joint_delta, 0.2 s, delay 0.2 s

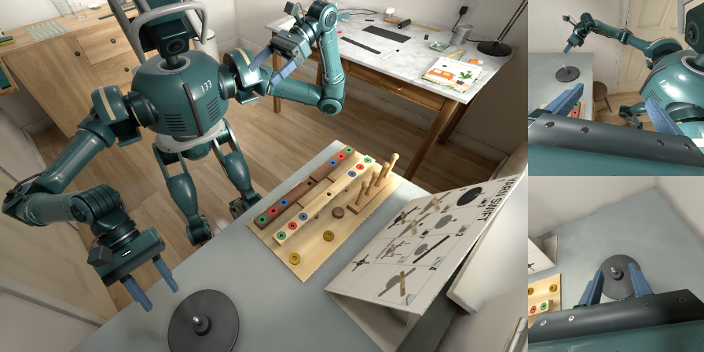R joints 80 50 -60 99 -119 75 39, 610 -238 192, 71 14 -70, 14 -99 -6, 44. L joints 65 47 4 122 -50 97 -6, 271 182 366, 6 -89 -45, -99 -1 -13, 110. Torso joints 248. Base. Camera 849 -111 716, -58 27 -77, 48 88 -5

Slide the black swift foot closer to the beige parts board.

R528399457424430616647500 B500500500
